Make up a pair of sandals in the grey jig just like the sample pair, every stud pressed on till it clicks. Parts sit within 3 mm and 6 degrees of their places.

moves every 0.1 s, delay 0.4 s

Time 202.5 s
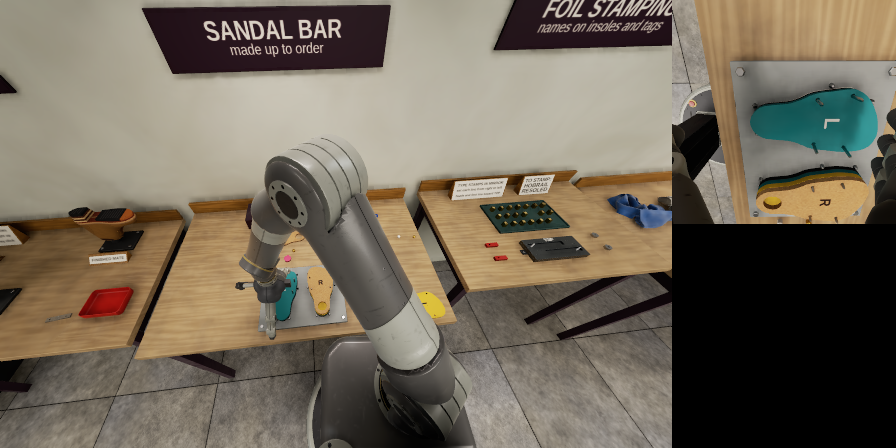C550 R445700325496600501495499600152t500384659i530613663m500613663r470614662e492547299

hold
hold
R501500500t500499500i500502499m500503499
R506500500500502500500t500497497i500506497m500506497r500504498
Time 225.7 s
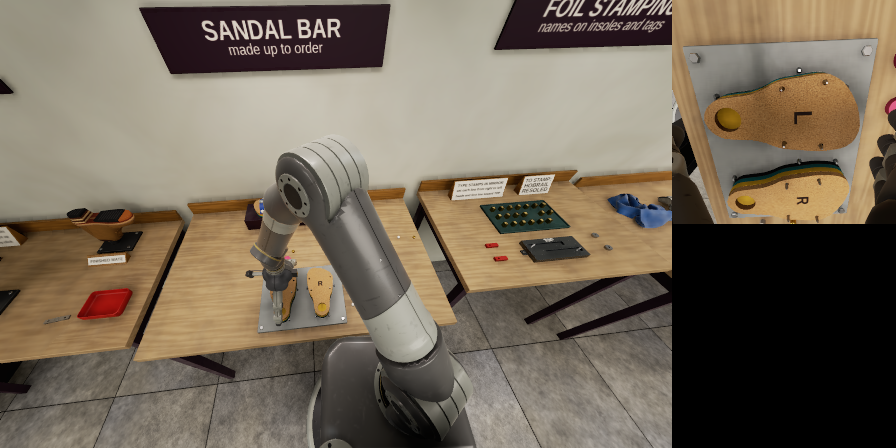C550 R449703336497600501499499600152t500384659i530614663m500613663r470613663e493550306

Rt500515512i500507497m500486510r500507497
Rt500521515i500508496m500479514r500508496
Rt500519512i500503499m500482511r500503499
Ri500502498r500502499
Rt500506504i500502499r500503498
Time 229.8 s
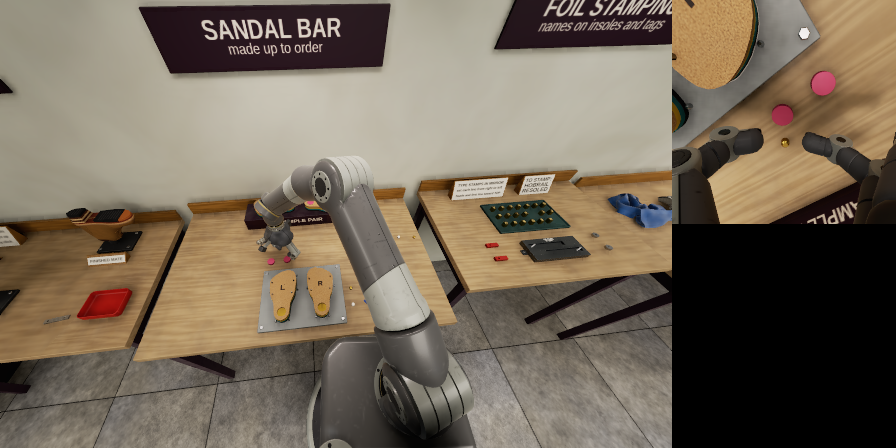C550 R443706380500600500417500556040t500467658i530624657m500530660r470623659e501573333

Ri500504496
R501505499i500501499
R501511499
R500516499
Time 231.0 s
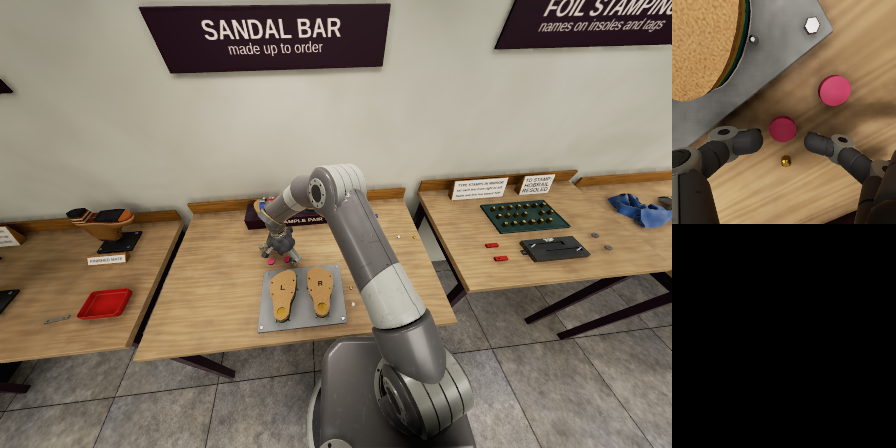C550 R443718380500600500417500556042t500466658i530625657m500531660r470624657e498580336

Rt500505500m500496500
Rt500506500m500495500
Rm500495500
Rt500504500m500495500
Rt500503500m500495500
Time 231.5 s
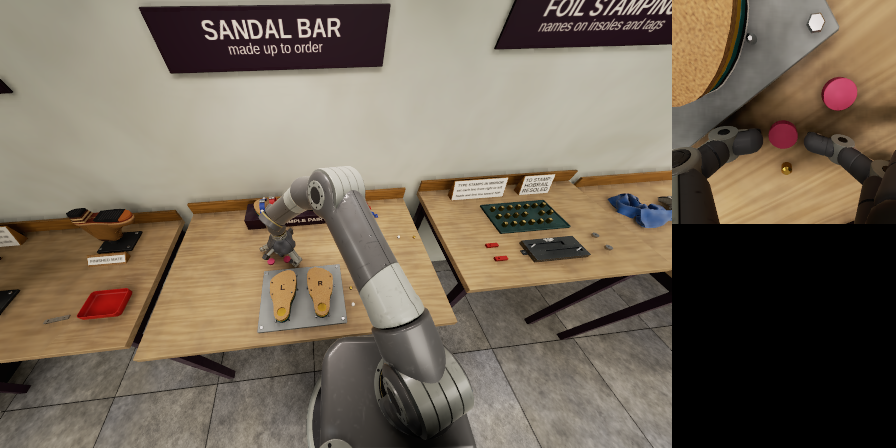C550 R443719380500600500417500556042t500466658i530625657m500531660r470624657e498581336

Rm500495500
Rt500503500m500495500
Rt500503500m500495500
Rt500501500m500499500
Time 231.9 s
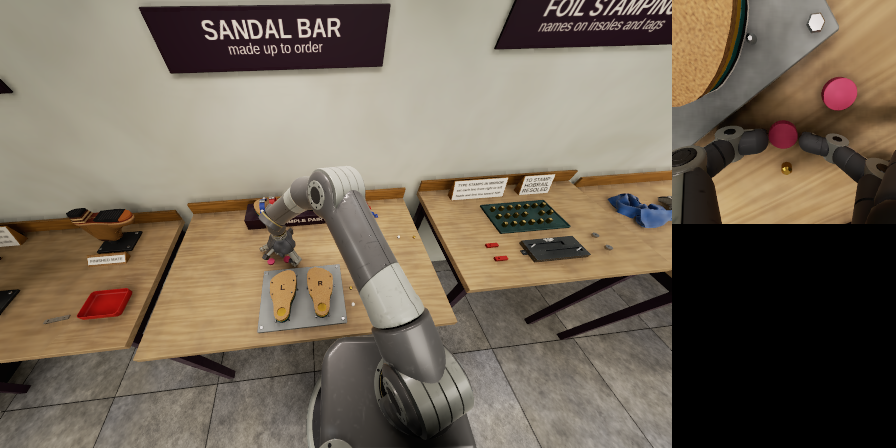C550 R443719380500600500417500556030t500472658i530625657m500525660r470624657e498581336

R500501500t500501499i500498502m500497499r500498501
Rt500501498i500493506m500496498r500494505
Rr500493506
Rt500503499i500492506m500495498r500492506
Ri500492506r500492506
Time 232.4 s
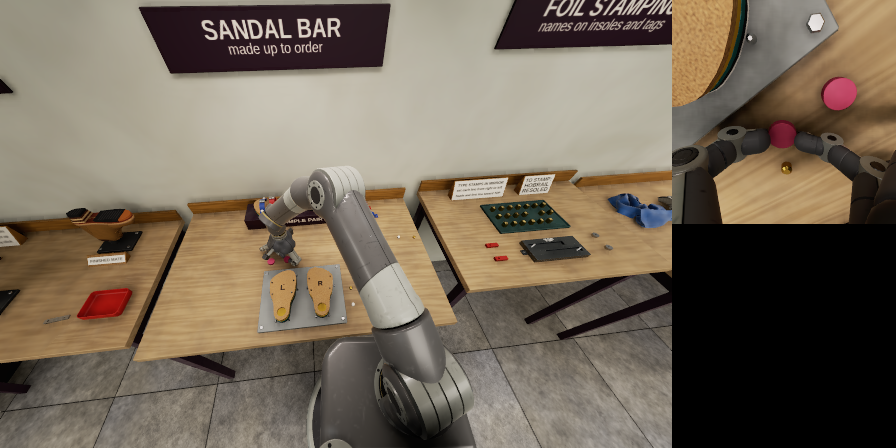C550 R443719380500600500417500556024t500474659i530625657m500521661r470624657e498581336

Ri500492506r500492506
R500500500i500492505m500496499r500492505
R500496500
R501490499499500500500
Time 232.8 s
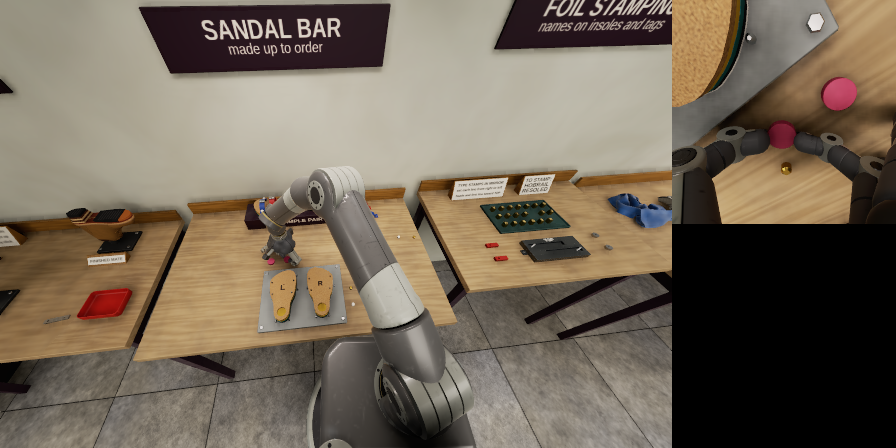C550 R443719380500600500417500556024t500473658i530618663m500520660r470617663e498581336

R501481496499499500500i500496502r500497502
R501473492500498500500
R502469479500497500500
R503469467500495500500
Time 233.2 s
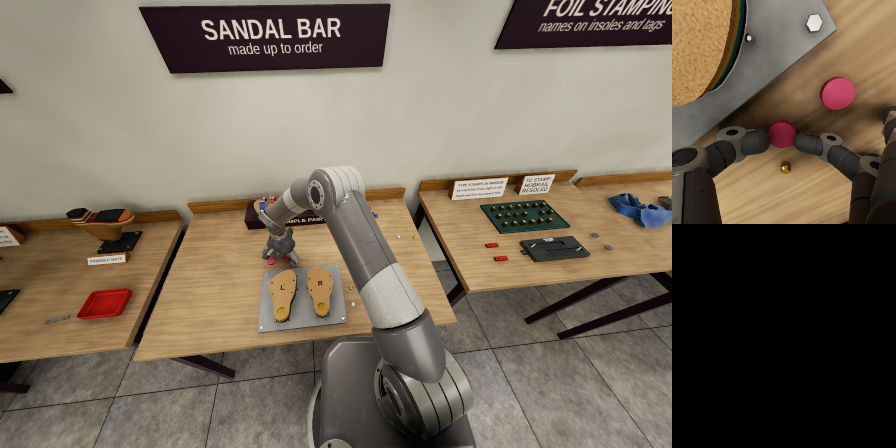C550 R443719380500600500417500556023t500474658i530609669m500520660r470608669e498580336

R503473459500493500500
R503479455499493499500
R503484452499493499500
R504488451499492500500
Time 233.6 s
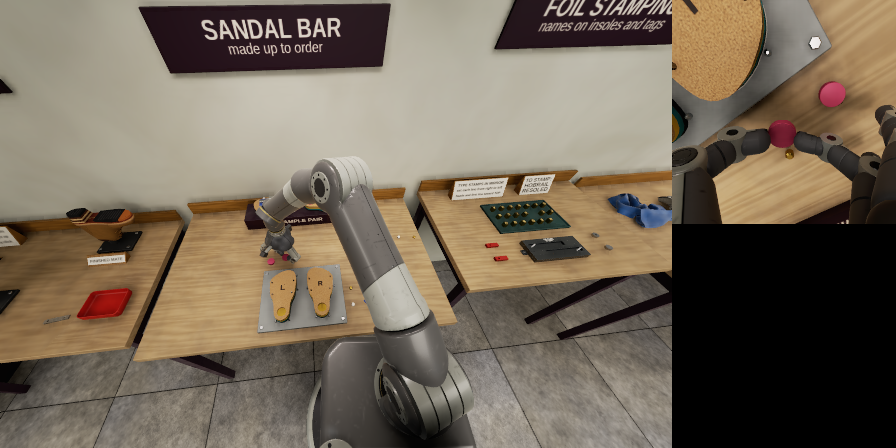C550 R443708375499600500416499554023t500474658i530605670m500520660r470606671e501571331

R504491450499492500500
R504493450499492499500
R504496450500492499500
R503499450500492500500e499487483
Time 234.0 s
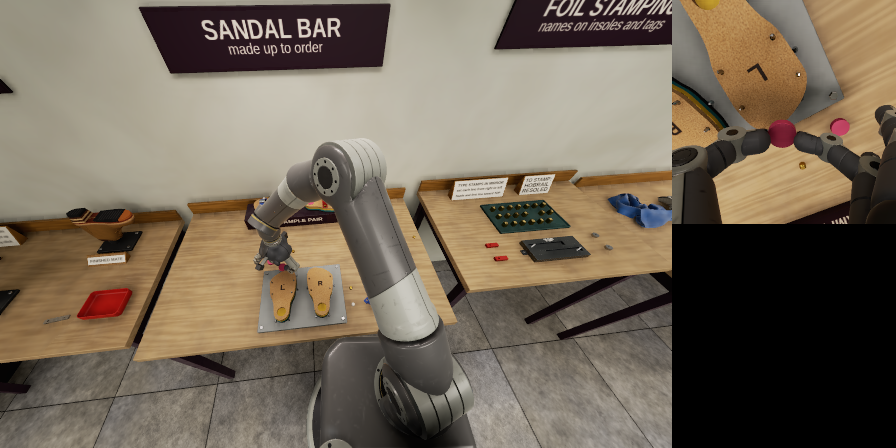C550 R445698353499600500410499543023t500474658i530605671m500520660r470606671e504554319

R503504456499493500500e496493489
R503509466499494500500
R501511480
R501511492499499499500
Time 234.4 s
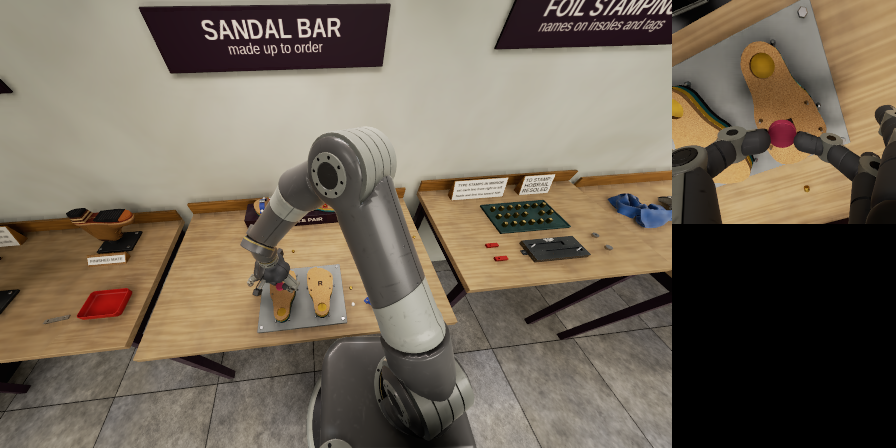C550 R446695334500600500406500533023t500474658i530605671m500520660r470606671e504548311

R501507498
R500502500500500500500
hold
hold
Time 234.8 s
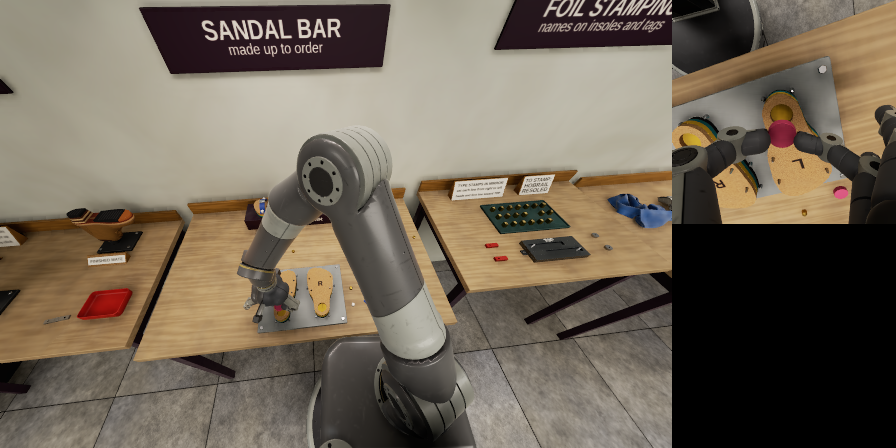C549 R447699319500600500403500525023t500474658i530605671m500520660r470606671e500547307

R501505501
R501511501
R500513500
R500513500
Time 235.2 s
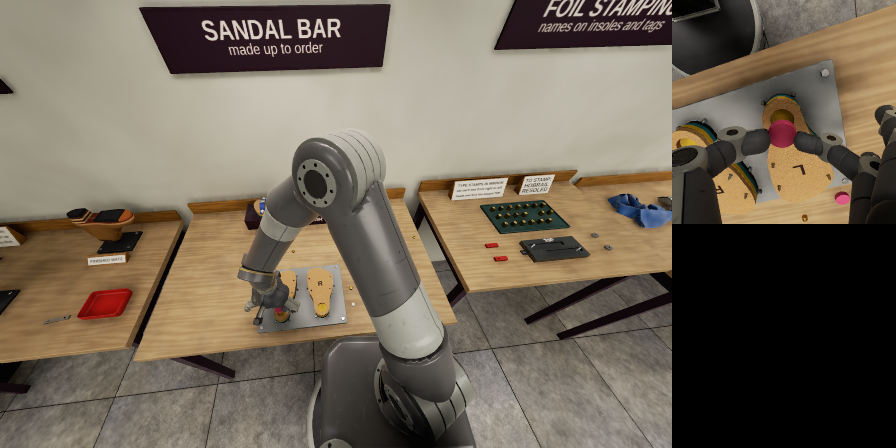C549 R447700318500600500403500524023t500474658i530605671m500520660r470606671e499548307

R500510500
R500507501
R500505500
R500505500
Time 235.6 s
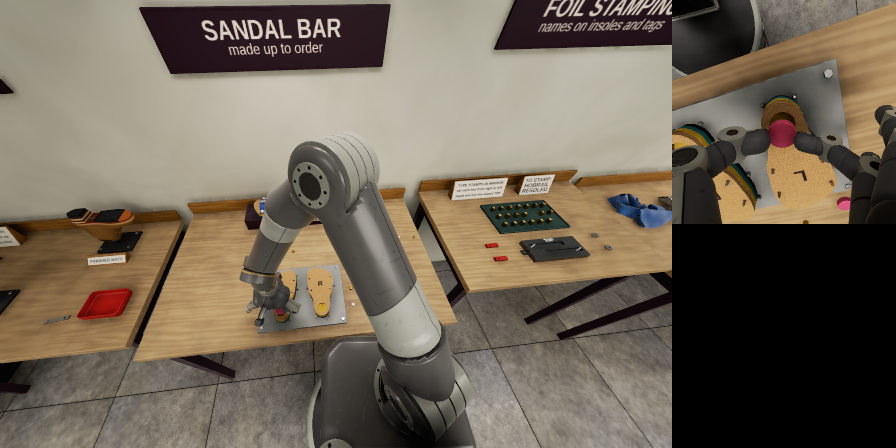C550 R448704318500600500403500524023t500474658i530605671m500520660r470606671e497550309

R500506500
R500506500
hold
R501501500
